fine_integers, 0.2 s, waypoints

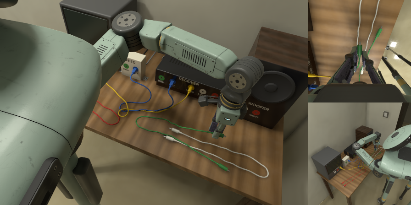R 390 -456 875, 0 -1 -100, -100 7 0, 12. Base. Camera -38 -296 1447, 66 8 -75, 19 -98 6
38990,-45611,87512,21430,-22920,123,1158,0,0,0

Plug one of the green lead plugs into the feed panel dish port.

41446,-40582,89412,23309,-21117,41,0,1,0,0
